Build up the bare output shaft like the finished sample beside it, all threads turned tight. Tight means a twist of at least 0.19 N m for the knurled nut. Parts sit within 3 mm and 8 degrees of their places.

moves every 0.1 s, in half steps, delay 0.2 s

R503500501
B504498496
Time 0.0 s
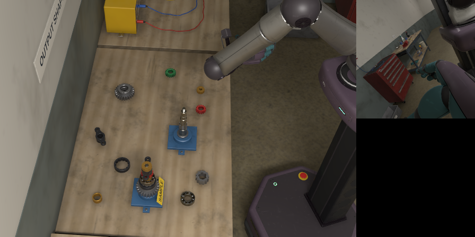C552 R574786560517531593598488486096t515488623i521606624m504606625r487607622l472604602e586705499

B514494486
B529488473
B542482461
R491502503 B550478453
B553476449
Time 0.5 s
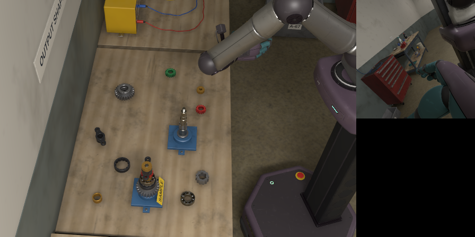C552 R567786567523531592597489479096t515488623i521606624m504606625r487607622l472604602e574705506

B552476450
B546479455
B536484465
B522490477
B509496491
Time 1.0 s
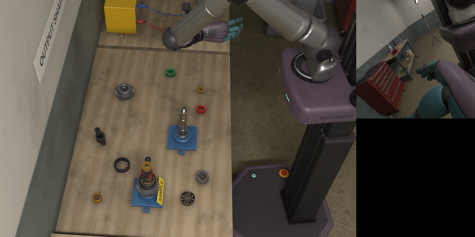C552 R547786588539531587592488463096t515488623i521606624m504606625r487607622l472604602e546705526

hold
hold
hold
hold
hold
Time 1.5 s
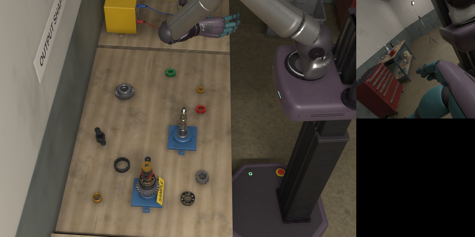C552 R548786589540531586592488462096t515488623i521606624m504606625r487607622l472604602e544705528

hold
hold
hold
Rm500498500
Ri498500500m500481499r500489501l500498501
Ri496500500m500456485r500458494l502476507
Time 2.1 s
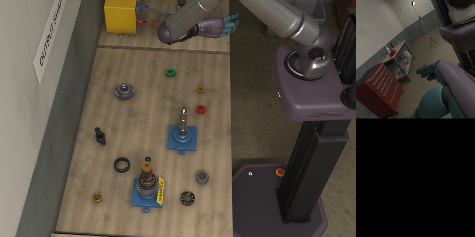C552 R547786589540531586592488462096t515488623i521606624m504606625r487607622l472604602e544705528

Ri495500500m502446462r502437467l506446496
Rm502461457r503451448l507440468
Ri498500500m502484470r502479458l505464455
Rl501490466
Rm500499494
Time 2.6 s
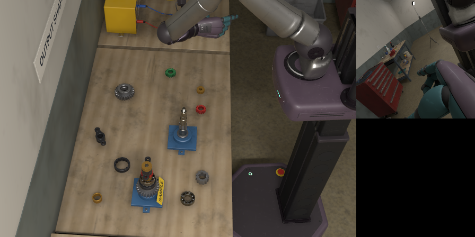C552 R547786589540531586592488462071t515488623i516604624m506544581r490539574l479538576e544705528

Rm500500496r500500498l500502495
R503500501r500500498l500501497
R504504502499500503500r500500498l501500498
R503512505502500506500r500500498
R504520507501500513500
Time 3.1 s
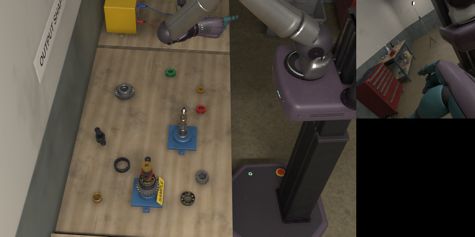C552 R547786589540531586592488462072t515488623i515606624m506544575r490539568l478539560e544705528

R506530510504500521500
R507538512505500527500r500501499e503496517
R507548512506502532500e505496523
R507558512506504539500e505496527
R505566511507506545500e507494526
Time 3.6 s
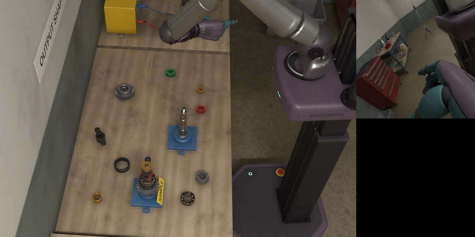C552 R547793591535534587592503462072t515488623i515606624m506544575r490540567l479539560e544704530

R504574510507508552500e508494528
R502580506508512558500e508492531
R498584501507518564500e511492533
R493586497506524570500e513490536
R488590489505530575500e516490540
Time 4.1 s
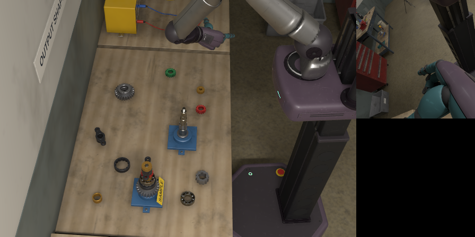C552 R547808593527540588581539457072t515488623i515606624m506544575r490540567l479539560e545704536

R482590483505536579500e517490541
R473588477502544582500e518490543
R465582470498550584500e521490544
R456574464495558586500e523488544
R448566459492564588500e526488545
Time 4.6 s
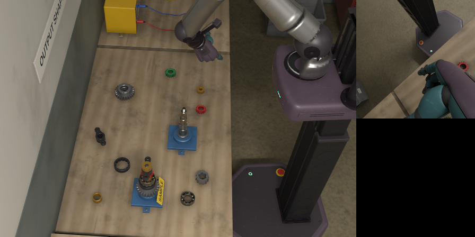C552 R542829589525553581528576442072t515488623i515606624m506544575r490540567l479539560e548702544

R439554456487570588500e527488547
R431540454483574589500e529490546
R423524456477580588500e530490547
R423512464472588586500
R430502475467596580500e524498546
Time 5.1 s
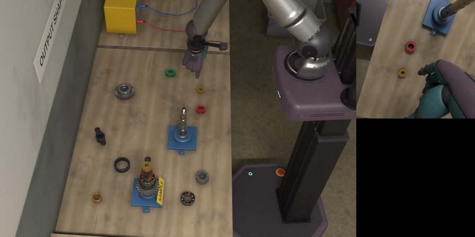C552 R529840580524573564456567440072t515488623i515606624m506544575r490540567l479539560e553700553

R441498490464598570500e518506543
R453498504460598561500e510512539
R464498511457594551500e506516536
R471498518456590547500e502518534
R473494522456586542500e501518532
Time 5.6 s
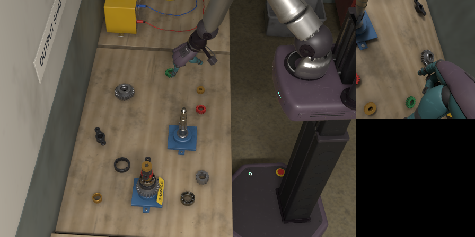C552 R516841576514595528404520482072t515488623i515606624m506544575r490540567l479539560e557701562

R474492523455582540500e500518531
R478488526453576542500e501518528
R479486527453572542500e503518527
R482482528454566539500e502518525
R485480528455562538500e503516524
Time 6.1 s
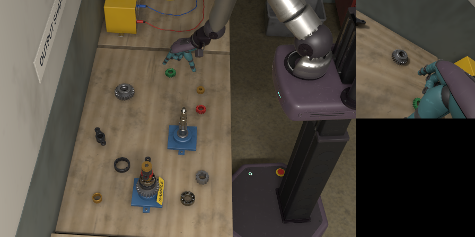C552 R510840580490599493408494538072t515488623i515606624m506544575r490540567l479539560e557704568

R488476529457556537500e502514522
R489476528459552536500e504514521
R491476527461546532500e503514519
R494478525464540530500e505512518
R496478524468534527500e502512515
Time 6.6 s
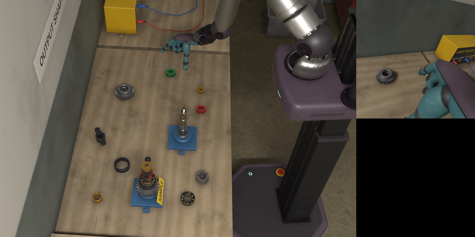C552 R505834586456586473436491576072t515488623i515606624m506544575r490540567l479539560e558707573

R498480520471530525500e502510515
R500482519476526522500e503510512
R502484515478522518500e502508511
R503488512484516515500e503506508
R503490508488512510500e502504506
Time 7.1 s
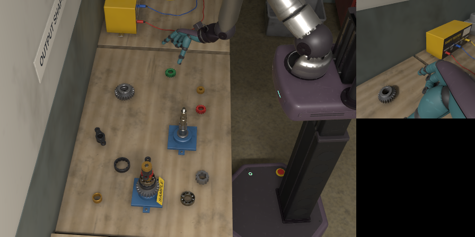C552 R504830590437571468453498588072t515488623i515606624m506544575r490540567l479539560e559709576

R503494505e502502503
Re501500502
R503498501
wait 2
R502498499498500501500
R499500498t500505501i500495501
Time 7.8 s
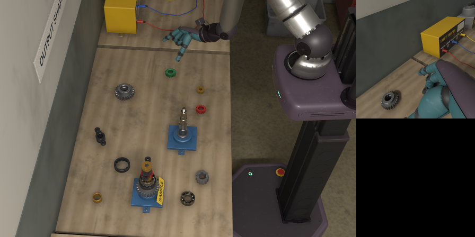C552 R504829591433567468457500590072t515488623i515606624m506544575r490540567l479539560e559710576

R486508497t500512502i500489502
R470520493t500508501i500492501
R445542492t500505500i500494500
R425564490t500503500i500496500
R415582492t500504501i500495501r500500499
R414596495t500518501i500483501m500500497r500500497l500501498
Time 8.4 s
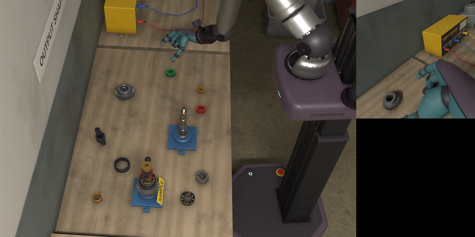C552 R498833590433567468457501590056t515498625i515594625m506544575r490540567l479539560e554716577

R415600497501498502500t500504500i500495500m500500499r500500499l500500499
R415602497t500512500i500488500m500500498r500501498l500500498
R417602496t500491499i500510499m500500502r500500501l500500501
R421598495
R436582496t500491499i500511499
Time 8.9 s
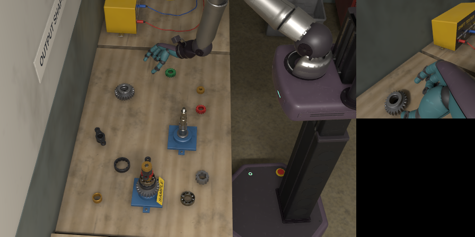C552 R477856589433566467456500590038t515510625i515582626m506544573r490540564l479539558e543738577

R452562495
R473536495
hold
hold
hold
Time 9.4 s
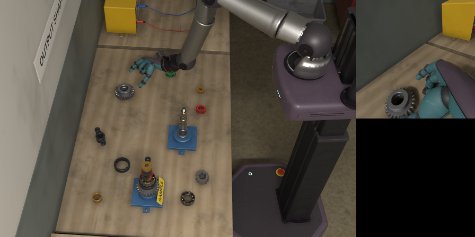C552 R467868589433566467456500590052t515501625i515592625m506544575r490540566l479539559e539752574

hold
hold
hold
R503496498
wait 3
R491508494t500505500i500495500
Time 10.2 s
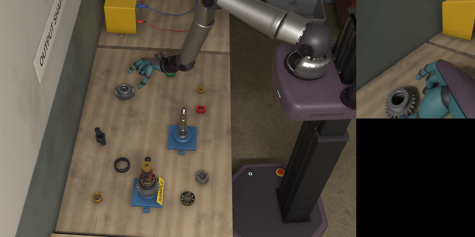C552 R467868588433566467456500590052t515501625i515592625m506544575r490540566l479539559e539752574

R479518489
R461532480500498500500i500495500
R452540476t500504500i500495500
R453542475t500504500i500495500e479554463
R460536478t500504500i500495500e482546464
